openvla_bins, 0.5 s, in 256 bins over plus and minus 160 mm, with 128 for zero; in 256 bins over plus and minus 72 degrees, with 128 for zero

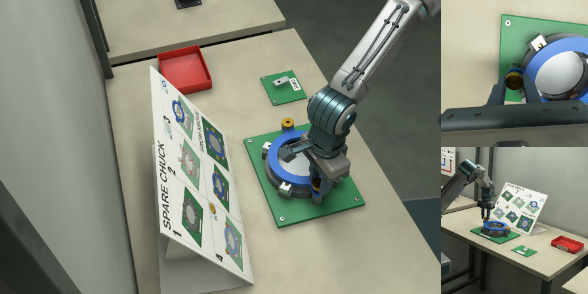R 214 78 1029, 6 64 77, -44 -67 59, 28. Base. Camera 938, -6 -64 -77

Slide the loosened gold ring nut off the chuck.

128 120 126 129 138 141 0 128 128 128
